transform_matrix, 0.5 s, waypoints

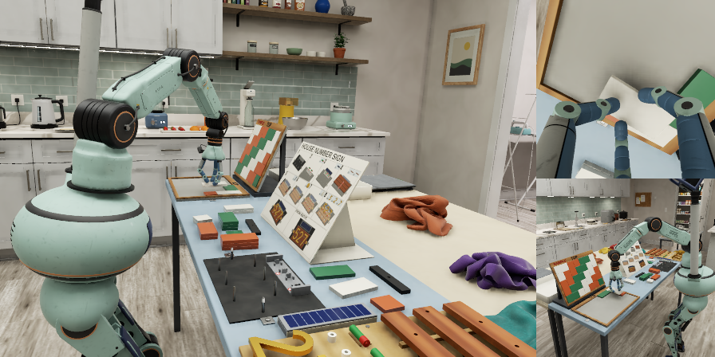R 391 448 862, -9 1 -100, 99 -10 -9, 35, tips 0 -17 142, 28 10 146, -28 9 146. Base. Camera -69 -1125 1232, 41 89 -21, 91 -41 3
matrix: 0.104 0.991 -0.089 0.391 0.995 -0.104 0.008 0.448 -0.001 -0.090 -0.996 0.862; gripper: 0.035; thumb: 0.000 -0.017 0.142; index: 0.028 0.010 0.146; middle: -0.028 0.009 0.146
base: 0.000 0.000 0.000

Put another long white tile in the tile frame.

matrix: 0.104 0.991 -0.085 0.391 0.995 -0.102 0.020 0.466 0.011 -0.087 -0.996 0.851; gripper: 0.020; thumb: 0.000 -0.016 0.143; index: 0.011 0.006 0.140; middle: -0.011 0.006 0.140
